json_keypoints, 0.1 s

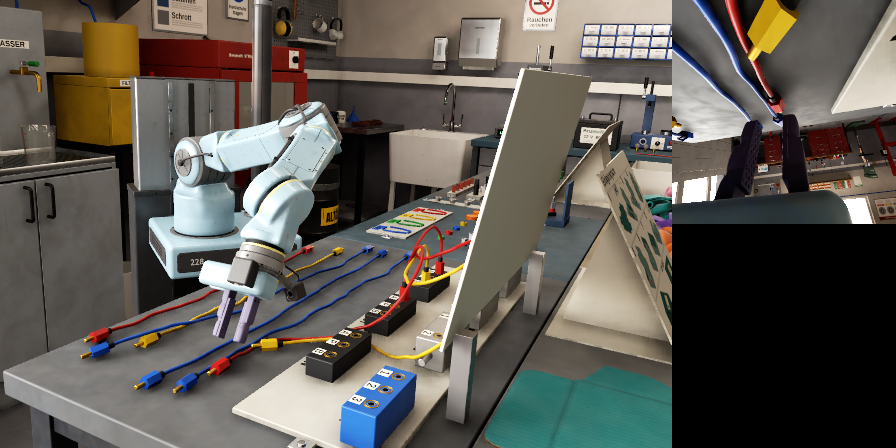R 774 -128 47, 33 -41 -85, 78 62 1, 22. Camera 1506 -350 393, -87 43 -24, 43 90 4
{"arm": {"points": [734.2, -79.3, 149.5, 757.4, -141.4, 47.3, 790.7, -115.0, 47.6]}}

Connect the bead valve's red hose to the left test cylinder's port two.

{"arm": {"points": [737.6, -82.1, 144.3, 760.5, -144.7, 42.3, 793.9, -118.4, 42.5]}}
